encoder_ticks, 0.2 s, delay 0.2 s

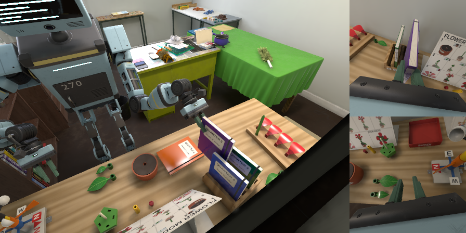R joints 72 57 -66 127 34 -70 -122, 503 -223 169, 63 13 -77, 21 -98 0, 26. L joints 65 -4 30 95 -4 -80 155, 672 423 276, 81 12 -57, 15 -99 0, 16. Torso joints 448. Base. Camera 1030 107 796, -65 31 -69, 46 89 -4
2863,2696,1294,3490,2433,1253,657,26,2791,2004,2391,3126,2008,1141,3815,16,448,0,0,2048

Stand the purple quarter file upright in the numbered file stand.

2862,2698,1294,3491,2433,1254,657,26,2921,2055,2392,2832,1980,1297,3834,0,448,0,0,2048
